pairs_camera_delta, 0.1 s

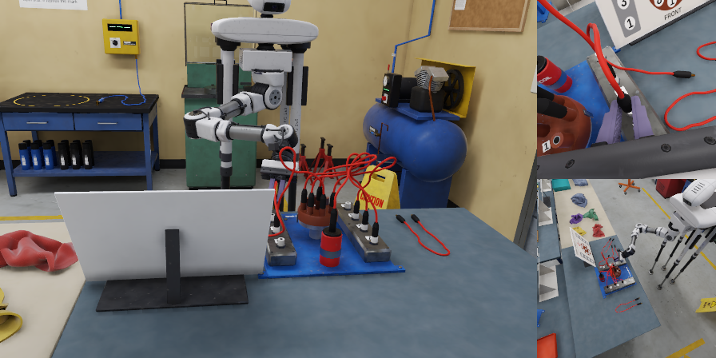R 18 60 1284, -18 87 -45, -98 -11 17, 15. Base. Camera 605, 4 -94 -33

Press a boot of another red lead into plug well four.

position x=-1 y=+0 z=+0 rotation rx=+0.1 ry=+0.1 rz=+0.0 grip=-15
